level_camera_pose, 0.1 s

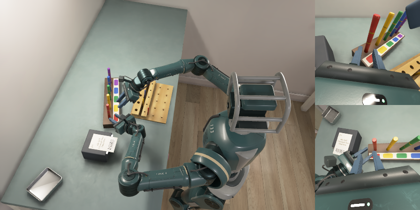R -124 1020 775, -60 77 -21, -29 3 96, 30. L -158 1127 755, -68 37 63, 68 0 73, 30. Base. Camera 1219, 6 80 60, 100 -7 0
R469755444440577479471503596030 L461782439432537563568500573030 B500500500

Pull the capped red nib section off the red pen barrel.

R458755446437572472460501592030
